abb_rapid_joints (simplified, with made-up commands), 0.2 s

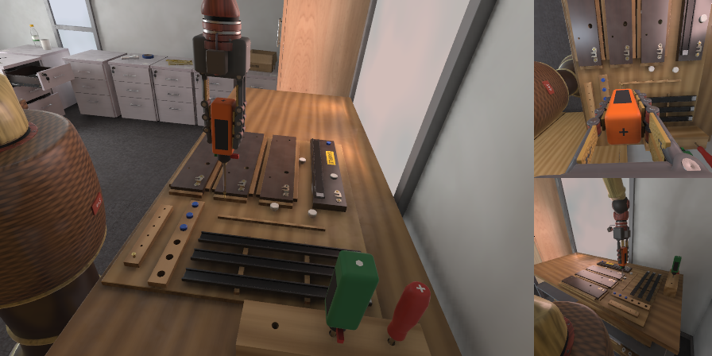R joints 9 4 29 103 -1 44 98, 515 -79 234, 0 -1 -100, 96 -28 0, 41. Torso joints 278. Base. Camera 494 -615 487, 18 81 -55, 98 -17 6
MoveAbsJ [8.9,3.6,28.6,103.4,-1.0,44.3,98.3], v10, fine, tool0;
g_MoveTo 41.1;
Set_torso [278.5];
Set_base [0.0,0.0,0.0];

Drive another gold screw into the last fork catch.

MoveAbsJ [5.6,9.4,27.0,96.4,-0.6,46.5,101.2], v300, fine, tool0;
g_MoveTo 20.4;
